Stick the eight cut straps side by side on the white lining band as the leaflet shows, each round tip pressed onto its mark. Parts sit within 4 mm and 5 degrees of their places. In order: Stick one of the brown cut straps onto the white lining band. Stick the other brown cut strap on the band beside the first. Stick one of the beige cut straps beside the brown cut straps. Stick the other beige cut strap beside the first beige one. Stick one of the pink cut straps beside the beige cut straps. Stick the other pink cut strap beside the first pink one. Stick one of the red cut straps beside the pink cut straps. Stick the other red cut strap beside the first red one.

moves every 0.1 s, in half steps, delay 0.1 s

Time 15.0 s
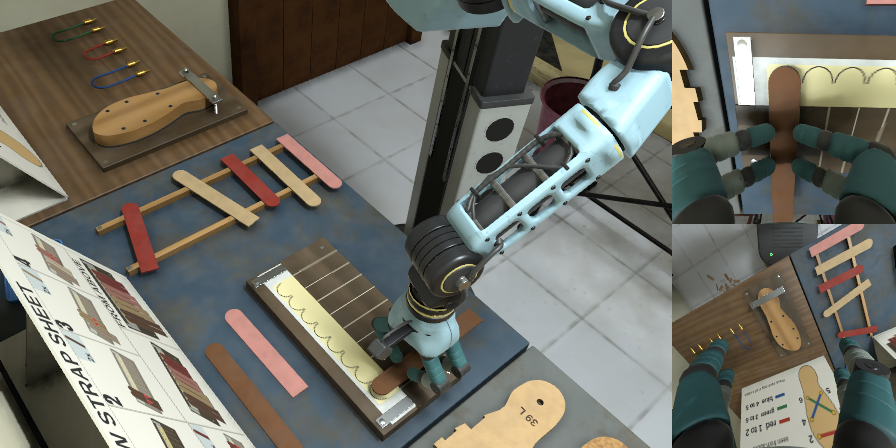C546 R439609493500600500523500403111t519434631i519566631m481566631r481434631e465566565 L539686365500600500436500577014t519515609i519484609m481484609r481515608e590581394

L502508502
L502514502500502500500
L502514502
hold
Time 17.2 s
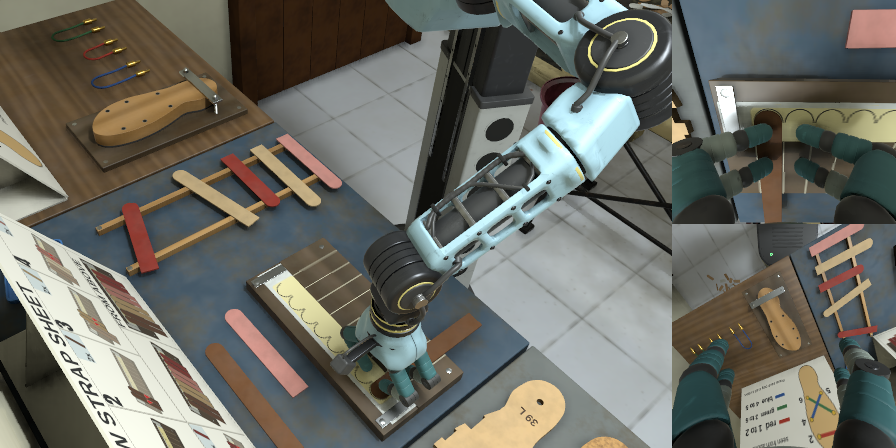C546 R439609494500600500523500403111t519434631i519566631m481566631r481434631e465566565 L530688362504600504437500578018t519518609i519483608m481482609r481518609e581585389

hold
Li500498503m500500501
Li500498504
hold
Li500497505m500499502
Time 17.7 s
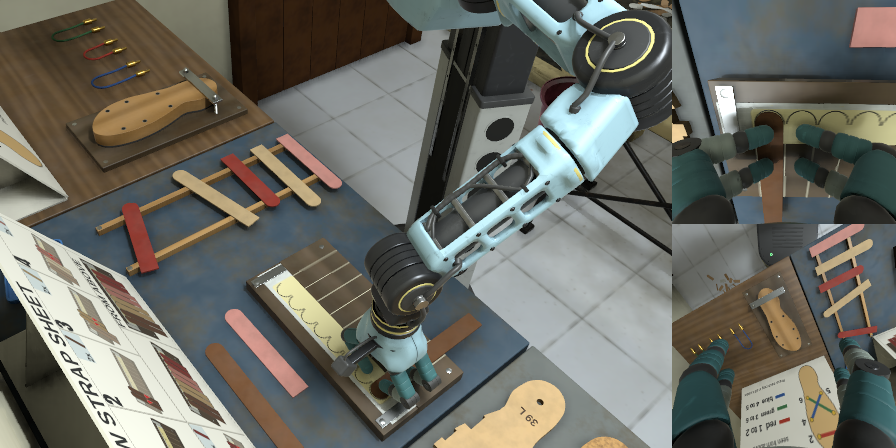C546 R440609494500600500523500403111t519434631i519566631m481566631r481434631e465566565 L530688362504600503437500577017t519518609i519484606m481483608r481518609e581586389

L501500504t500503501i500493506m500495503r500503501
L501486504i500492506
L497474503502506500500i500491506m500494503
L489466502500514500500i500492505m500497501
L475462501500530502500i500498500m500500499r500501500
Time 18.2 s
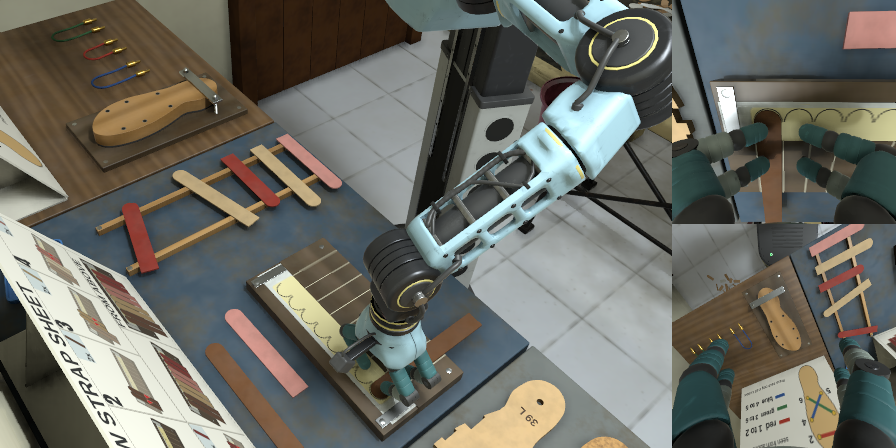C546 R439609493500600500523500403111t519434631i519566631m481566631r481434631e465566565 L529685362504600503439500580028t519520610i519476612m481477611r481520609e582585390

L455464500502550502500i500502498
L434472500502574502500i500504497
L416480500501594504500
L404488497501606506500
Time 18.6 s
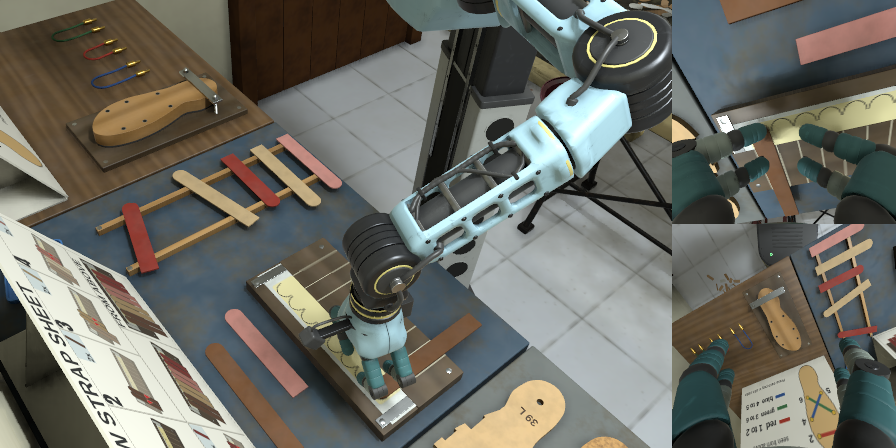C546 R439609494500600500523500403111t519434631i519566631m481566631r481434631e465566565 L521681362503600503466499594026t519520610i519478610m481478609r481521609e580586389

L400494498501612506500i500501499
L400504498499616506500
L400512500497616505500
L406522500497608505500
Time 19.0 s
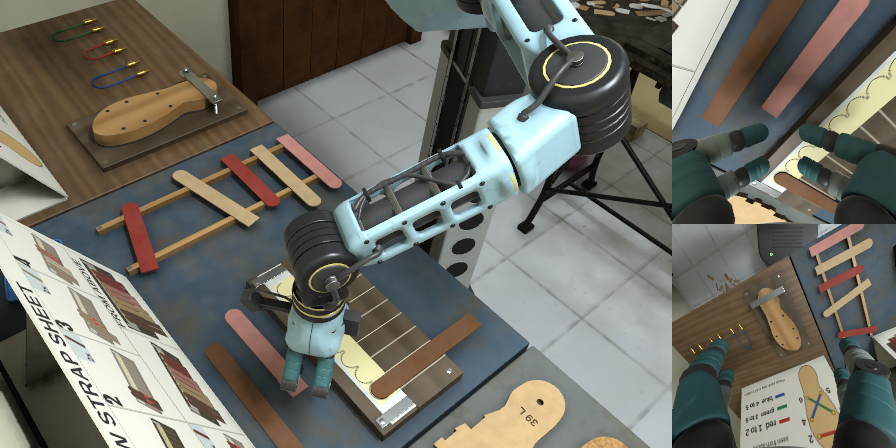C546 R439609494500600500523500403111t519434631i519566631m481566631r481434631e465566565 L502681361501600501538498592025t519520610i519479609m481478609r481521609e566592385

L418532500497592503500
L439536499497570503500e431528499
L463536500498544502500
L484526500498522502500
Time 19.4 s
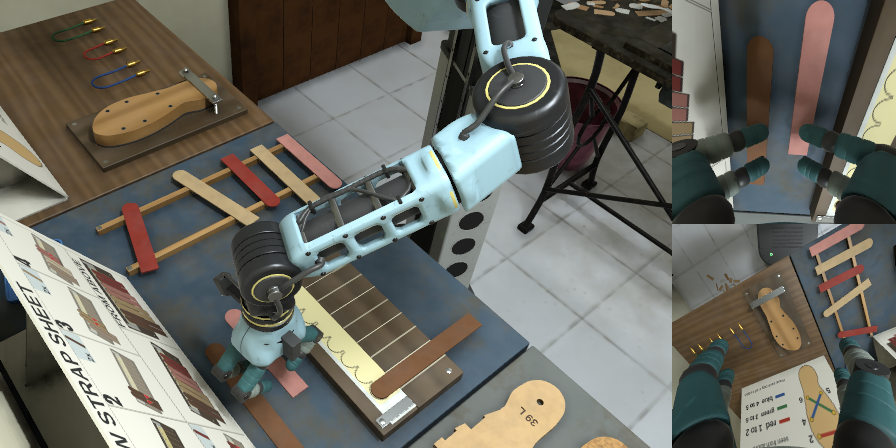C546 R439609494500600500523500403111t519434631i519566631m481566631r481434631e465566565 L491686360501600501573499568025t519520610i519479609m481478609r481521609e557597385

hold
hold
hold
hold
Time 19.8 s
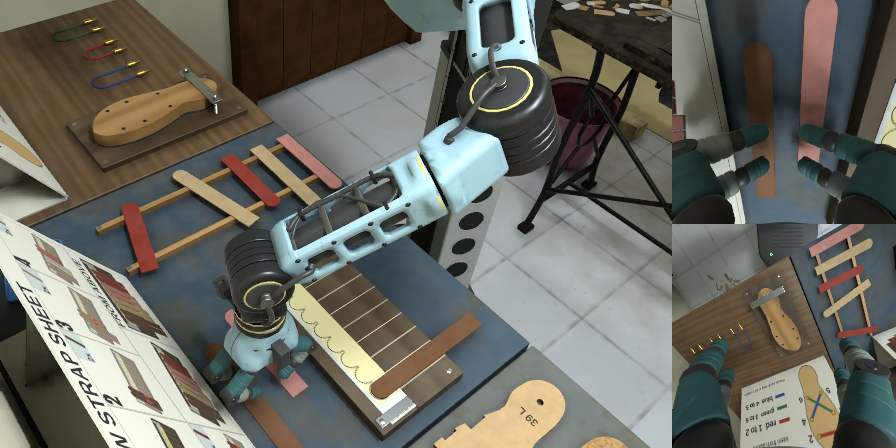C546 R439609494500600500523500403111t519434631i519566631m481566631r481434631e465566565 L490689360500600500577500563025t519520610i519479609m481478609r481521609e553598385

L494510509
L488522516
L489528514
L493524511
hold
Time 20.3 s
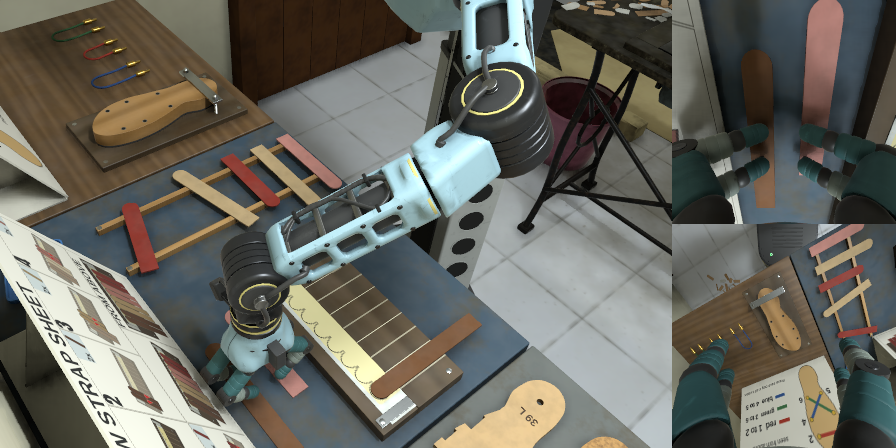C546 R439609494500600500523500403111t519434631i519566631m481566631r481434631e465566565 L488692362500600500577500563025t519520610i519479609m481478609r481521609e550600386

Lt500501500
L502506502
hold
Lm500500501
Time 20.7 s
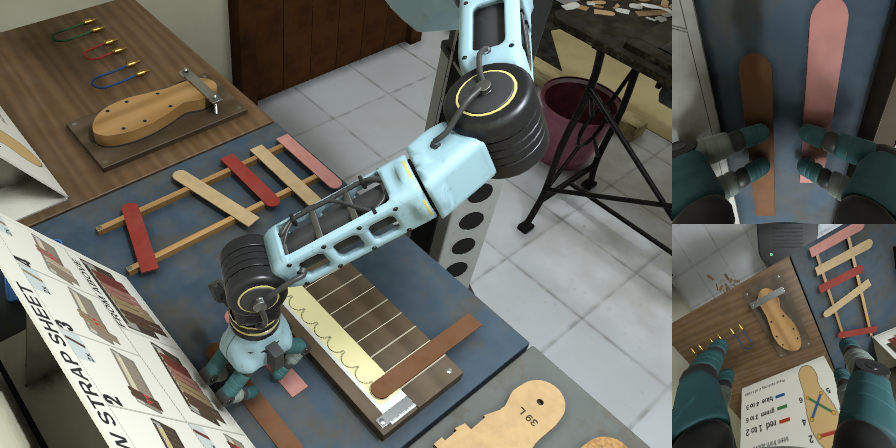C546 R439609494500600500523500403111t519434631i519566631m481566631r481434631e465566565 L488693362500600500577500563024t519520608i519479608m481479609r481521608e550600386

Lt500502501i500499501
L505504503r500501501
L512504509
L519504516
L524504520
L524504520
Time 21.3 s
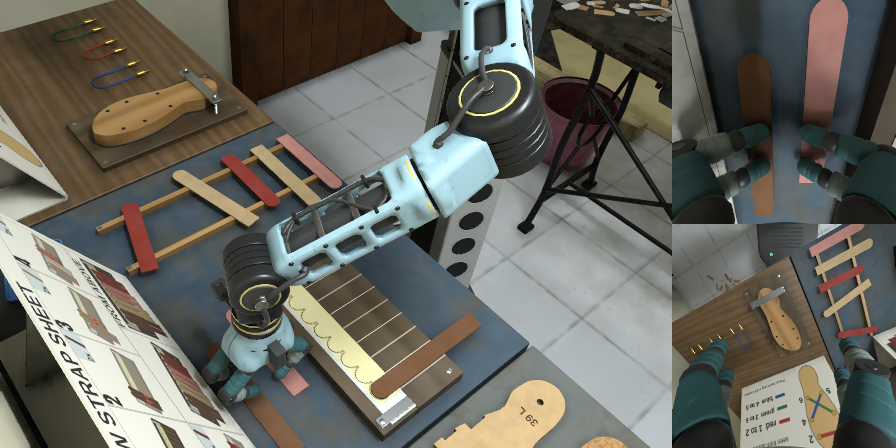C546 R439609494500600500523500403111t519434631i519566631m481566631r481434631e465566565 L489693363500600500577500563025t519521608i519479609m481479609r481521608e553599385

L517504514
L510500508t500502502r500501502
L505494505
L498488500r500502502
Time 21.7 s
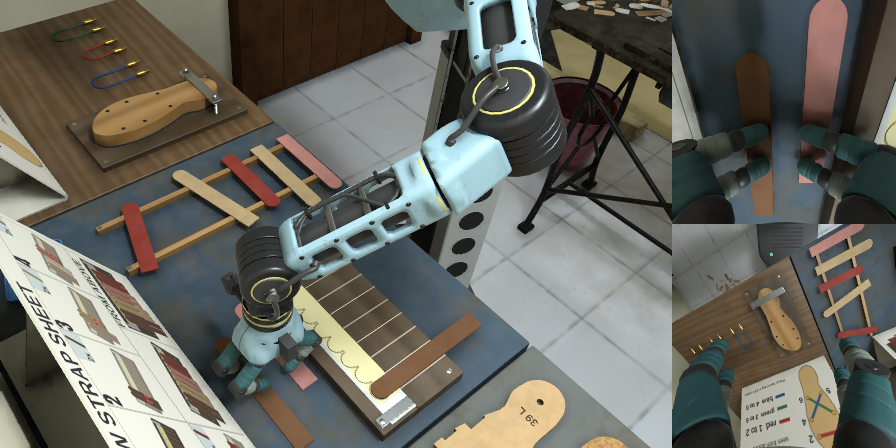C546 R439609494500600500523500403111t519434631i519566631m481566631r481434631e465566565 L491693365500600500577500563025t519521609i519479609m481479609r481521609e554599385

L483484486
L470482477t500500499r500500499
L475486482t500499499
L486492491
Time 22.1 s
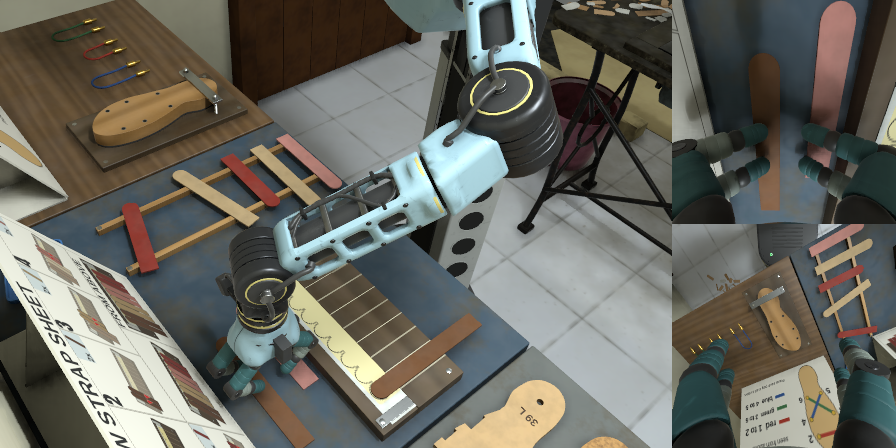C546 R439609493500600500523500403111t519434631i519566631m481566631r481434631e465566565 L489691363500600500577500563027t519523610i519479609m481479610r481522610e553599385

hold
hold
hold
L494504507
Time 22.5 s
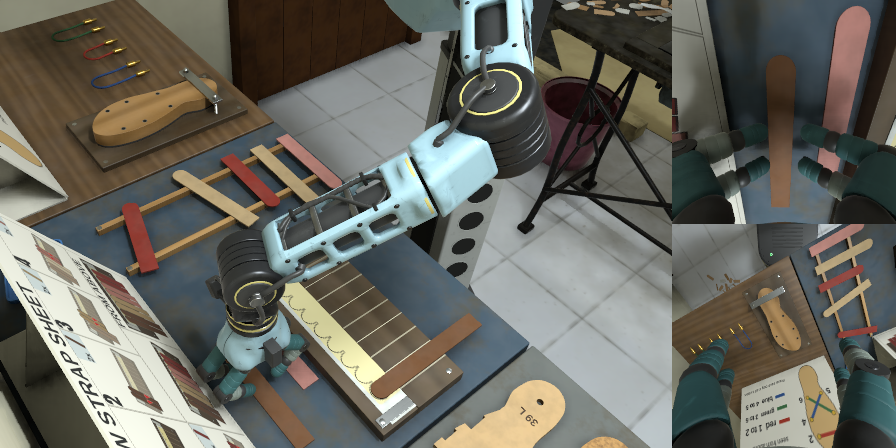C546 R439609494500600500523500403111t519434631i519566631m481566631r481434631e465566565 L487690362500600500577500563027t519522609i519478609m481479610r481521609e551599386

L487512511
L487518511
L492518507
L497512503
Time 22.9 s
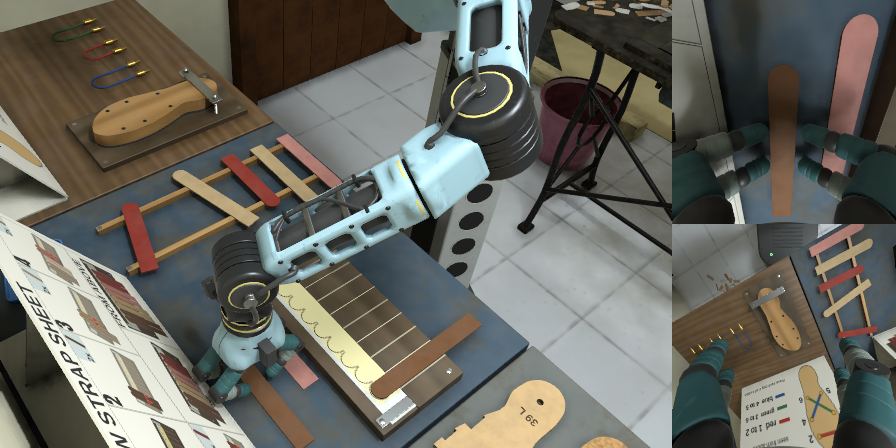C546 R439609494500600500523500403111t519434631i519566631m481566631r481434631e465566565 L485693363500600500577500563027t519522609i519478609m481479610r481521609e549600386

hold
hold
Lt500499500
L502502502500498500500
hold
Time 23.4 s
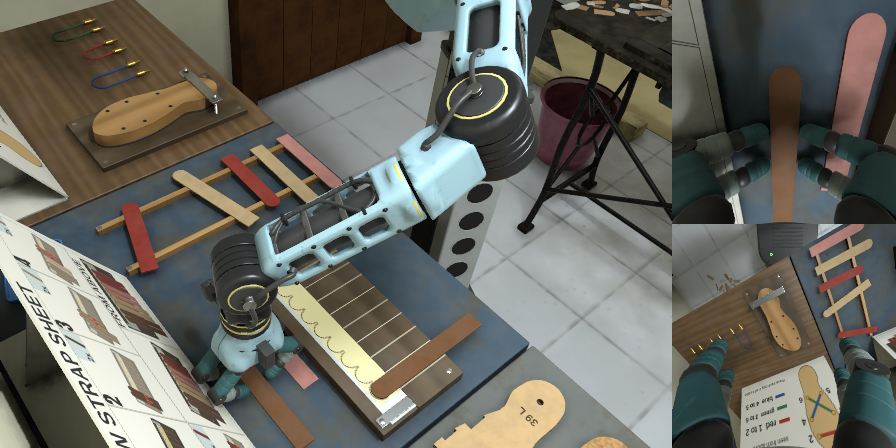C546 R439609494500600500523500403111t519434631i519566631m481566631r481434631e465566565 L485694363500600500577500563026t519521609i519479609m481479609r481521609e548601386

hold
hold
Lt500495500i500505500m500505500r500495500
hold
Lt500495500i500505500m500505500
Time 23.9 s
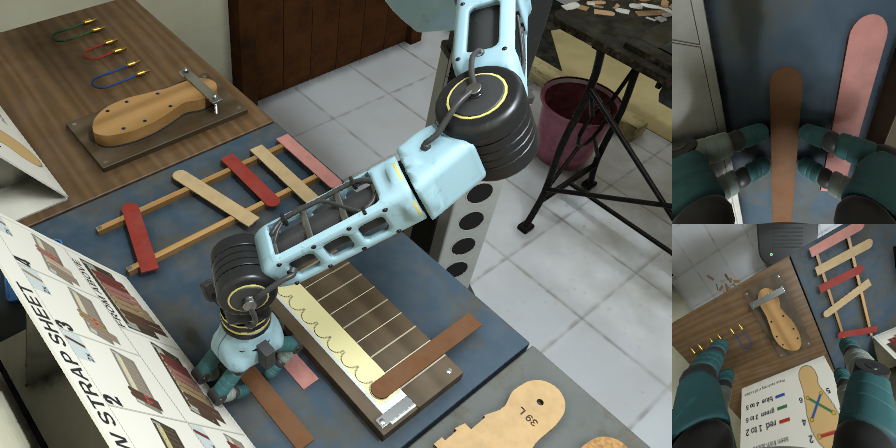C546 R439609494500600500523500403111t519434631i519566631m481566631r481434631e465566565 L485694363500600500577500564024t519520609i519479609m481480609r481521609e548601386

Li500505500r500495500
Lt500501500i500499500m500499500r500495500
Lt500499499i500502499m500502499r500498499
Lt500497498i500505497m500506497r500496497
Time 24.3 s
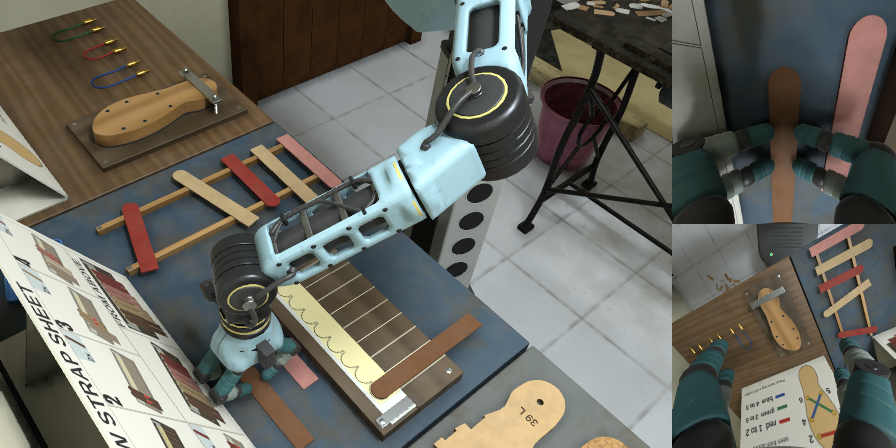C546 R439609494500600500523500403111t519434631i519566631m481566631r481434631e465566565 L485693363500600500577500564015t519515608i519484608m481484608r481515608e548601386

Lt500496498i500506497r500496497
Lt500496498i500506497m500506497r500495497
Li500507497m500507497r500494497
L503498503t500495498i500507496m500508496r500493496
L503490503i500508496
L509478504500494500500t500494497i500509495m500509495r500492495
L520460504500484500500
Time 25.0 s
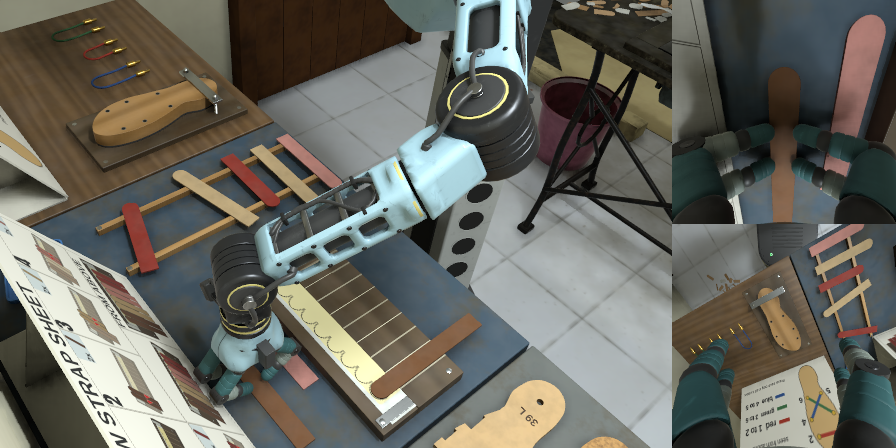C546 R439609493500600500523500403111t519434631i519566631m481566631r481434631e465566565 L485692363500600500576500565014t519515609i519484609m481484609r481515609e549601386

L539448509500466500500t500494496i500510494m500510494r500491494
L565442512500444500500
L589446516500422500500
L611456518500402500500
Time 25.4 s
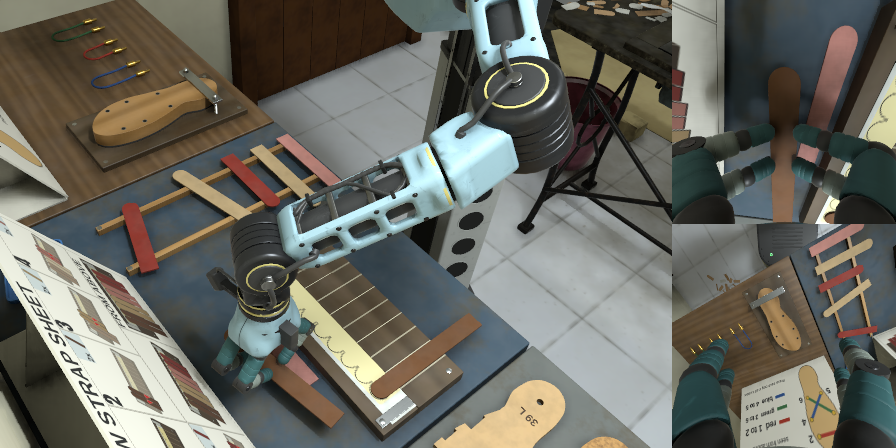C546 R439609494500600500523500403111t519434631i519566631m481566631r481434631e465566565 L492685364500600499561501579014t519515609i519484609m481484609r481515609e556597385

L624468521502388500500
L633480521502380500500
L636494522502378500500
L636508522502378498500e589460534
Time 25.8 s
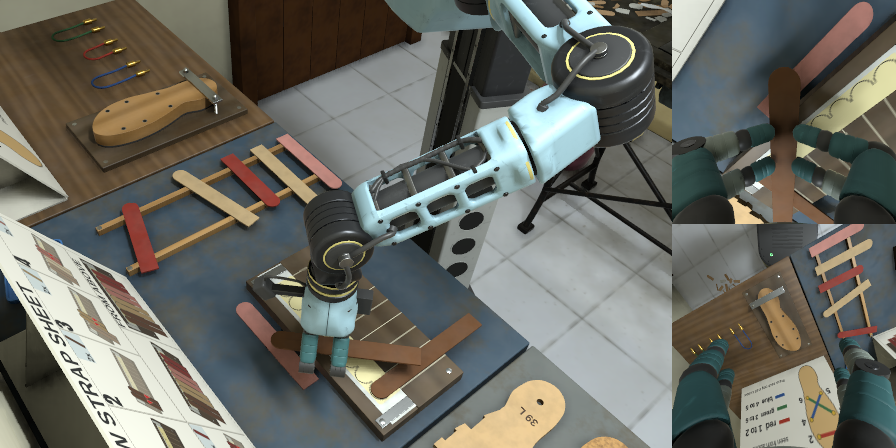C546 R439609494500600500523500403111t519434631i519566631m481566631r481434631e465566565 L512680367499600499501501600014t519515609i519484609m481484609r481515609e575589387

L622518521502390498500
L595528517502414500500
L564530514502442500500
L537526508502468498500
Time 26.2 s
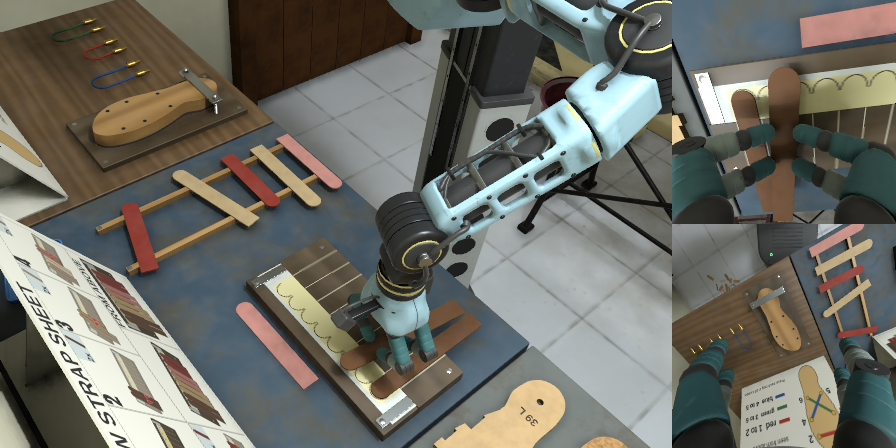C546 R440609494500600500523500403111t519434631i519566631m481566631r481434631e465565565 L532683370499600499444500583014t519515609i519484609m481484609r481515609e588582393

L517518506
hold
hold
hold
